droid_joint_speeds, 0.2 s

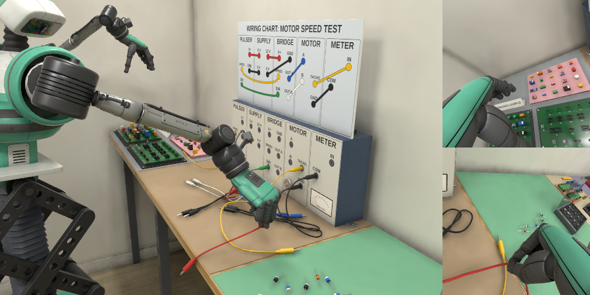R joints 73 114 -93 103 53 -51 91, 294 -688 74, 10 2 -99, 19 -98 0, 0, tips 15 41 125, 17 51 125, 7 45 62, -10 43 56, -22 42 51. L joints 99 41 -62 108 66 -100 59, 512 113 353, 0 0 -100, -100 0 0, 96, tips 15 12 123, 21 -106 124, 4 -106 125, -13 -107 122, -28 -104 102. Torso joints 252. Base. Camera -320 -1164 510, 67 67 -31, 70 -71 -1

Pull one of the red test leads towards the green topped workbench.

[-0.01, 0.02, 0.00, -0.04, 0.04, 0.04, -0.06, 1.00, 0.000, 0.000, 0.000, 0.000, 0.000, 0.000, 0.000, 0.000, 0.000, 0.000, 0.000, 0.000, 0.000, 0.000, 0.000, 0.00, 0.00, 0.00, 0.00, 0.00, 0.00, 0.00, 0.00, 0.000, 0.000, 0.000, 0.000, 0.000, 0.000, 0.000, 0.000, 0.000, 0.000, 0.000, 0.000, 0.000, 0.000, 0.000, 0.000, 0.000, 0.000, 0.00]
